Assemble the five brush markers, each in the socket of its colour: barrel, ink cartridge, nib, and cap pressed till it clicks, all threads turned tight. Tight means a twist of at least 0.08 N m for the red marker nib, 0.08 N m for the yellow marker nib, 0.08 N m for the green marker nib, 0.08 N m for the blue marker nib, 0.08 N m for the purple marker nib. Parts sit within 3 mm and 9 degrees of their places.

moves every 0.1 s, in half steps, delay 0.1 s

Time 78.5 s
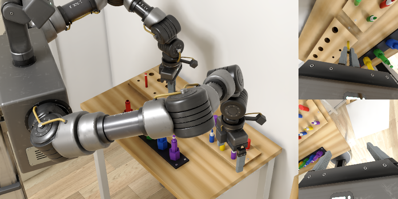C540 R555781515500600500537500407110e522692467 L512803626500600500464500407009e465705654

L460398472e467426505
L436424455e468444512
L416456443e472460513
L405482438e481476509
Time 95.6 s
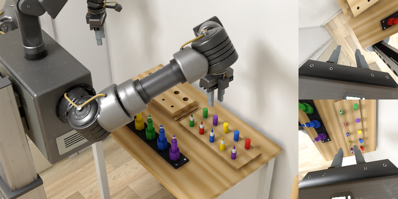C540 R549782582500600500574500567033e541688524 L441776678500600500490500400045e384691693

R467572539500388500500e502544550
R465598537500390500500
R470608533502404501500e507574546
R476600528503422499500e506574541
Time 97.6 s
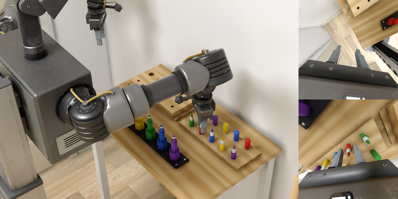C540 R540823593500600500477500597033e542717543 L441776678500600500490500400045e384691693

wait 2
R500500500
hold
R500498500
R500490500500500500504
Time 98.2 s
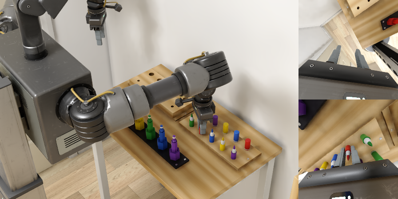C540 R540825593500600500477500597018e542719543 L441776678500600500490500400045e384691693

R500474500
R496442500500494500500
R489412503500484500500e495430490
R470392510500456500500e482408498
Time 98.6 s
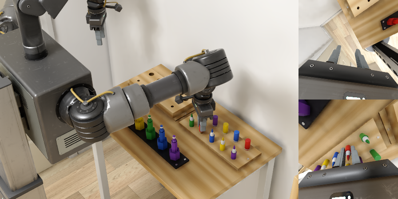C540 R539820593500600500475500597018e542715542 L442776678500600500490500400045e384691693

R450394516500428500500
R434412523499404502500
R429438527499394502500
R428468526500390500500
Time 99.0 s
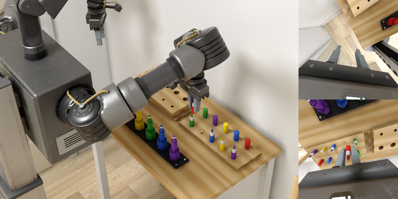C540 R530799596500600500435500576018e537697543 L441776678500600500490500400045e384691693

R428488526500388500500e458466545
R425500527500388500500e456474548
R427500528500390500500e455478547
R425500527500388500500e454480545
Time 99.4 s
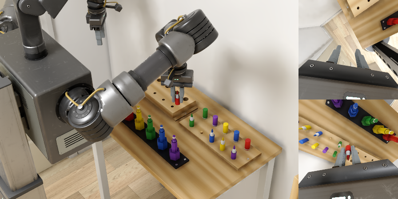C540 R516795601500600500400500507018e528689552 L442776678500600500490500400045e384691693

R428500526499388502500e451480545
R426500525499390502500e450482544
R426500525502388501500e445484544
R428500526502388501500e454492537
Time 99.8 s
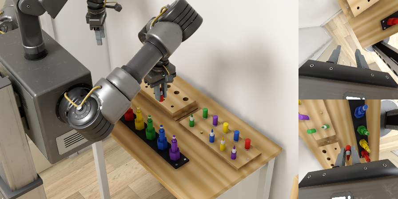C540 R500795607500600499426500433018e518685562 L441776678500600500490500400045e384691693

R428500526500388500500e458504538
R428500526500390500500e466514536
R428500526500390500500e459510536
R428500526500390500500e462512535
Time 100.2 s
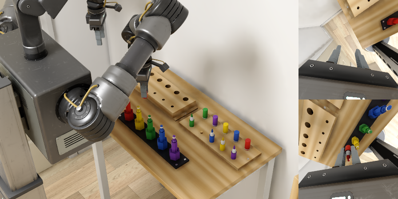C540 R485795613500600500496500400018e509685570 L441776678500600500490500400045e384691693

R433500522500398500500e460508532
R447506517500422500500
R467514512500446500500
R484514507502474501500
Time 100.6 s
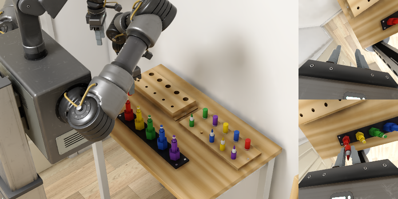C540 R472795617500600500561500421018e500687577 L441776678500600500490500400045e384691693

R495512501501492503500
hold
R501502498500500500500
hold
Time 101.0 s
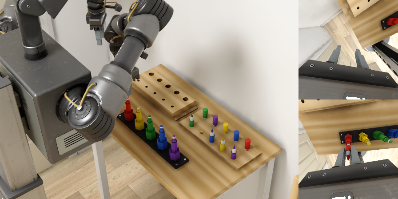C540 R470798618499600500570500429018e499689578 L441776678500600500490500400045e384691693

hold
hold
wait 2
R503502499
R502508501
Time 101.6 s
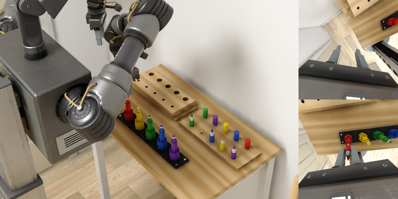C540 R470798618500600500570500429018e499688578 L441776678500600500490500400045e384691693

R502516501
R500524500
R500528500
R500528500e506530509
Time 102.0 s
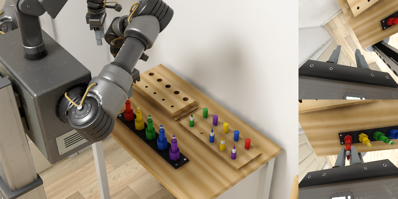C540 R470801618500600500570500429018e499691579 L441776678501600500490500400045e384691693

R498520499e510530506
R501512498500504500500e512524503
R500506500500524500500
R500506500500550500500
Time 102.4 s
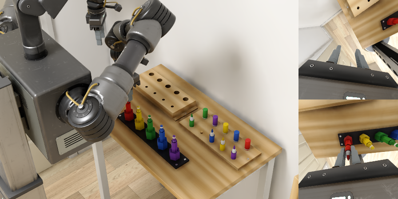C540 R470805618500600500570500428018e501696580 L441776678501600500490500400045e384691693

R500506500500584500500
R503506499500610500500
R503506499500622500500
R503506499500626500500
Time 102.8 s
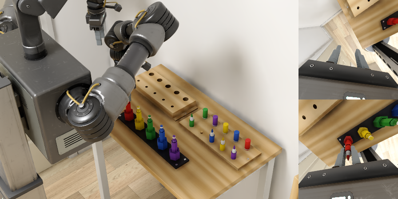C540 R470805618500600500525500403018e504700580 L441776678501600500490500400045e384691693

R500506500500624500500
R500506500500626500500
R501506498500624500500
R503506499500626500500
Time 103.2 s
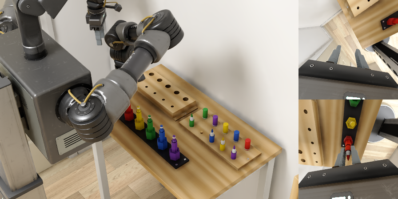C540 R470805618500600500441500419018e507706580 L441776678501600500490500400045e384691693

R503506499500624500500e508516498
R500506500500624500500
R500506500500626500500
R503506499500626500500e507524500
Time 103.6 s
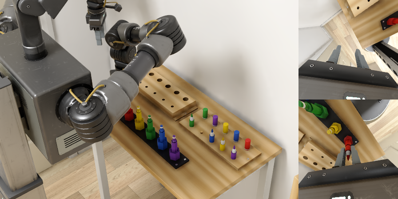C540 R470805618500600500400500494018e509710579 L441776678501600500490500400045e384691693

R503506499499626502500e503506499
R501506498500626500500e497494501
R501506498500626500500
R500504500500626500500e496502502
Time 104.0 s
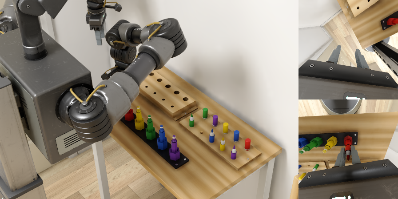C540 R470805618500600500432500573018e510712579 L441776678501600500490500400045e384691693

R502504501499624502500e496500502
R500504500499624502500e493494503
R500504500500624500500
R500504500500626500500e496500502
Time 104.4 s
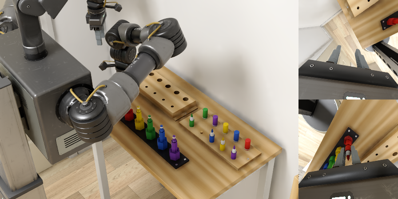C540 R470805618500600500513500599018e510712579 L441776678501600500490500400045e384691693

R503504499500628500500e500500500
R503504499500622500500e500500500
R502504501500602500500e500500500
R502504501500576500500
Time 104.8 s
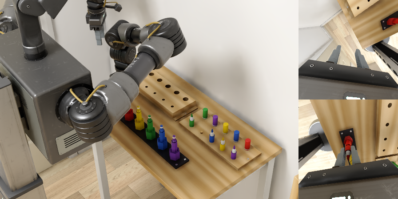C540 R470805618500600500584500554018e510712579 L441776678501600500490500400045e384691693

R503504499500542500500
hold
R502504501500504500500
hold
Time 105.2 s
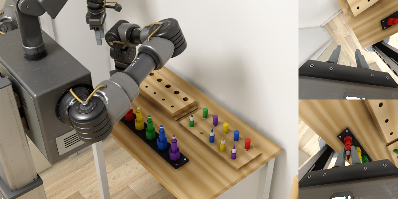C540 R470805618500600500598500522018e510713579 L441776678501600500490500400045e384691693

hold
R503504499500500500510
hold
hold
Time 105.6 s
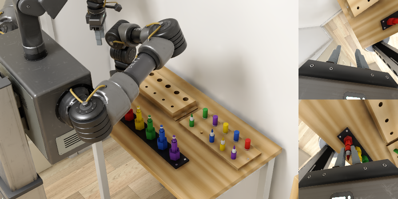C540 R470805618500600500598500522023e510713579 L441776678501600500490500400045e384691693

hold
R498500499500488500500
R498500499500464500500
R500500500500432500500e492478502
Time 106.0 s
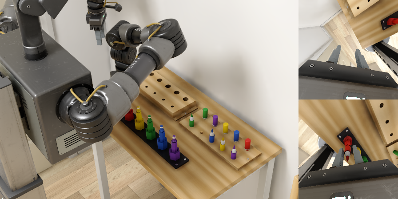C540 R470806618500600500596500528028e510713579 L441776678500600500490500400045e384691693

R500498500500402500500
R500498500502384501500
R498498499502378501500e488468500
R500500500500378500500
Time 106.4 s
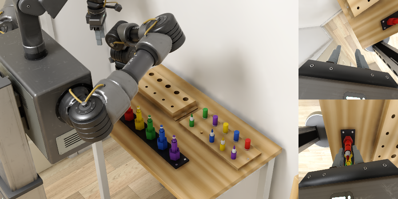C540 R470806618500600500555500583028e508708579 L441776678501600500490500400045e384691693

R500498500501376498500
R500498500500378500500
R500500500500376500500
R500500500500376500500e493486500
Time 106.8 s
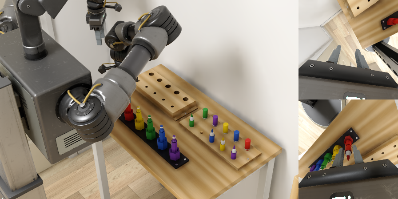C540 R470806618500600500471500596028e505702580 L441776678500600500490500400045e384691693

R498500499502376501500e498494499
R500498500500376500500e500500500
R501498498500376500500e500500500
R500500500500376500500e503502499
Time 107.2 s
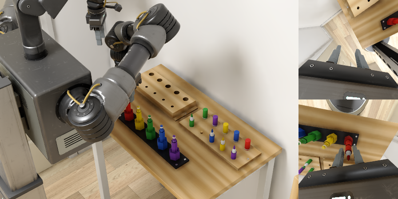C540 R470805618500600500408500539028e504701580 L441776678500600500490500400045e384691693

R500500500502376501500
R500500500500378500500e500498500
R501498498500378500500e500500500
R500500500500376500500e503502499
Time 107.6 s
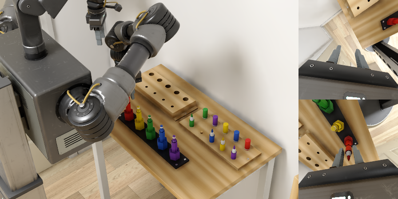C540 R470805618500600500411500454028e503700580 L441776678501600500490500400045e384691693

R500500500500376500500e497498501
R500500500500374500500e500500500
R500498500502376501500e501498498
R500498500502388501500e504502498
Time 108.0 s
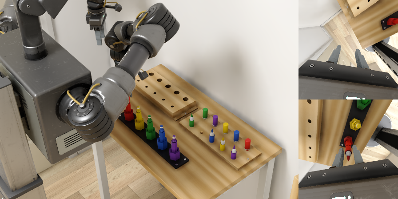C540 R470805618500600500479500402028e503700580 L441776678500600500490500400045e384691693

R500500500500414500500
R500500500500444500483
R500500500500474500500
hold
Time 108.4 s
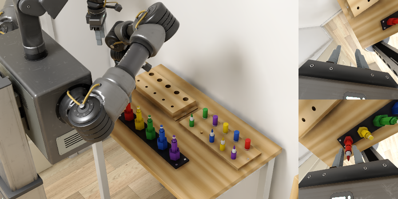C540 R470805618500600500533500406027e503699580 L441776678500600500490500400045e384691693

hold
hold
hold
R500500500500514500500
R500500500500536500504
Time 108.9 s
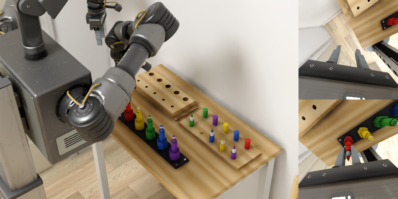C540 R470805618500600500534500406018e503699580 L441776678500600500490500400045e384691693

R501500498500566500500
R500500500500596500500
R500500500500618500500
R500500500500622500500
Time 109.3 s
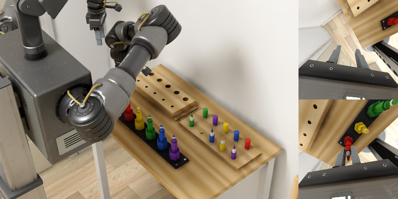C540 R470805618500600500490500400018e505702580 L441776678500600500490500400045e384691693

R500500500500624500500
R500500500500624500500
R500502500500622500500
R500502500500624500500
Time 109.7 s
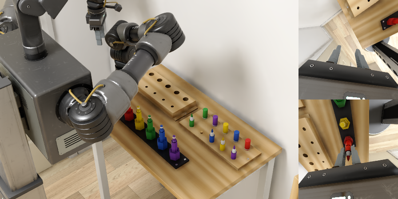C540 R470805618500600500418500443018e508709579 L441776678501600500490500400045e384691693

R500500500500624500500e504520500
R500500500500624500500e500500500
R502500501500624500500
R502500501500624500500e497494501
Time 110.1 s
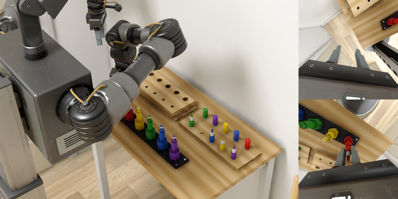C540 R470805618500600500404500528018e510713579 L441776678500600500490500400045e384691693

R502502501500624500500
R500502500500624500500e500498500
R500502500500626500500e500500500
R500502500500622500500e500500500
